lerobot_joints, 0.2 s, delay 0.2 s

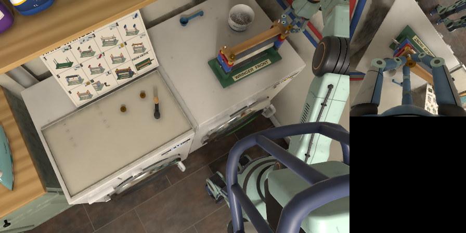R joints 43 37 64 10 78 -147, 450 -381 222, 0 11 -99, -20 97 11, 16, tips 0 -12 143, 18 7 145, -17 6 145. Torso joints 287. Base. Camera 125 349 1125, 25 -15 -96, -51 -86 0
{"j1.pos": 42.6, "j2.pos": 37.3, "j3.pos": 63.8, "j4.pos": 9.8, "j5.pos": 78.0, "j6.pos": -146.8, "grip.pos": 11, "thumb_x.pos": 0.0, "thumb_y.pos": -11.7, "thumb_z.pos": 143.0, "index_x.pos": 17.5, "index_y.pos": 7.3, "index_z.pos": 145.2, "middle_x.pos": -16.8, "middle_y.pos": 5.7, "middle_z.pos": 145.2, "t1.pos": 286.5, "forward.pos": 0.0, "left.pos": 0.0, "turn_left.pos": 0.0}

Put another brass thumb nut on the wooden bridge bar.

{"j1.pos": 42.8, "j2.pos": 38.4, "j3.pos": 63.0, "j4.pos": 10.4, "j5.pos": 78.6, "j6.pos": -147.1, "grip.pos": 1, "thumb_x.pos": 0.0, "thumb_y.pos": -9.9, "thumb_z.pos": 141.9, "index_x.pos": 0.3, "index_y.pos": 4.2, "index_z.pos": 137.3, "middle_x.pos": 0.4, "middle_y.pos": 3.7, "middle_z.pos": 137.2, "t1.pos": 286.5, "forward.pos": -0.2, "left.pos": 0.0, "turn_left.pos": 0.0}
